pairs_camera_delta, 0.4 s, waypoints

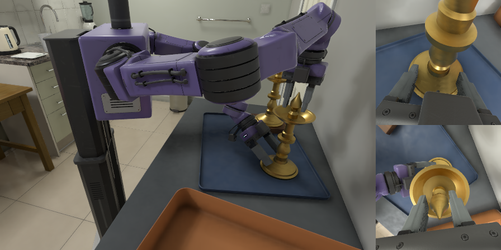R 305 -58 631, -1 86 50, 80 30 -51, 39. L 287 104 745, 57 79 -21, -71 35 -61, 72. Base. Camera 1351, 1 -86 -50

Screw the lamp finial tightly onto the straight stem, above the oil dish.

R: position x=+2 y=+1 z=+1 rotation rx=-0.1 ry=+3.0 rz=+1.7 grip=-17 | L: position x=+1 y=+5 z=+3 rotation rx=+0.5 ry=-0.2 rz=+0.3 grip=-1 | base forward=+0 left=+0 turn_left=+0.0
